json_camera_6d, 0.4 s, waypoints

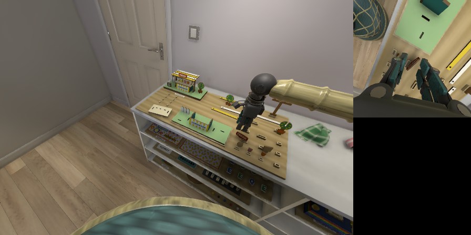R 336 36 684, -1 71 70, 34 -66 67, 34. Base. Head 9 44. Camera 630, 0 -72 -69
{"arm": {"position": [0.336, 0.036, 0.684], "rotation": [-0.939, -0.244, 0.242, 0.343, -0.656, 0.672], "gripper": 0.034}, "base": [0.000, 0.000, 0.000], "head": [0.151, 0.768]}

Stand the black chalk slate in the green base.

{"arm": {"position": [0.468, 0.118, 0.635], "rotation": [-0.962, -0.190, 0.198, 0.274, -0.668, 0.692], "gripper": 0.034}, "base": [0.000, 0.000, 0.000], "head": [0.153, 0.768]}
